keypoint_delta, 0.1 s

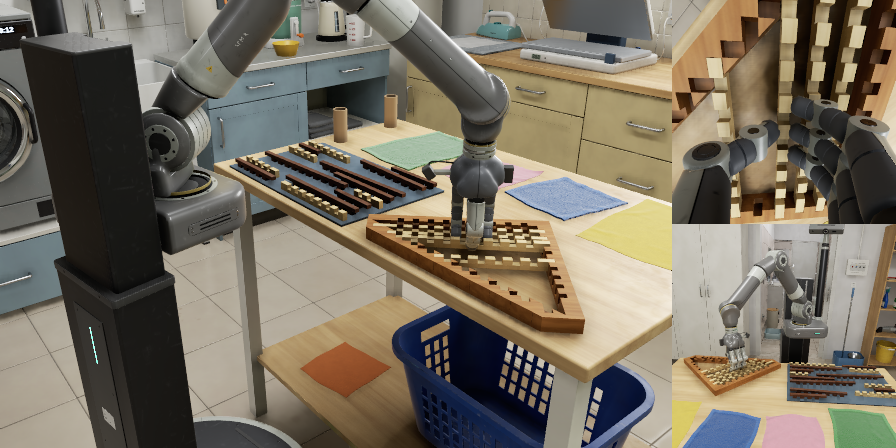R 256 565 1169, 1 99 10, 15 -10 98, 9, tips 0 -17 176, 30 15 178, 0 15 178, -30 15 178. Base. Camera 612, -1 42 91, 100 2 0

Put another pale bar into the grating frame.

R500500500499500496501499505t500498500i500503500m500502500r500502500 B500500500
